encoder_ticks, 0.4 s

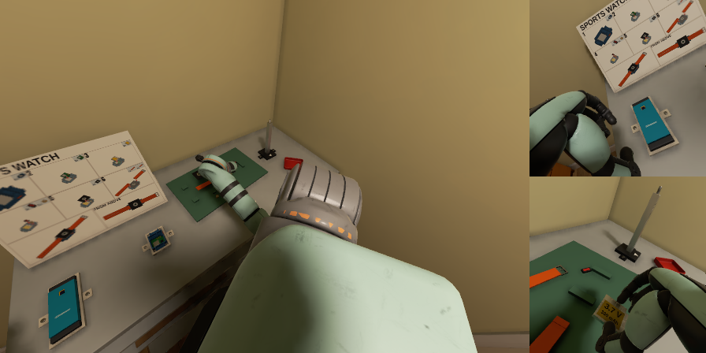R joints 9 9 24 106 6 -114 130, 383 -511 871, 36 -15 -92, -39 -92 0, 18, tips 14 18 91, 14 58 92, 6 38 53. L joints 42 56 -43 117 71 -73 71, 467 146 972, -7 -24 -97, -96 28 0, 22, tips 13 -15 91, 13 -63 92, 5 -37 62. Torso joints 311. Base. Head -67 46. Camera 55 -73 1440, 23 -64 -74, -92 -39 6
2154,2156,2317,3249,2117,750,3523,18,14,18,91,14,58,92,6,38,53,2528,2687,1555,3376,2853,1215,2854,22,13,-15,91,13,-63,92,5,-37,62,311,0,0,2048,1286,2572

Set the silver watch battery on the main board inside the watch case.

2105,2197,2133,3353,2249,704,3448,3,13,21,89,15,51,90,6,38,53,2528,2687,1555,3375,2853,1216,2853,23,13,-15,90,13,-63,92,5,-37,62,311,0,0,2048,1287,2572
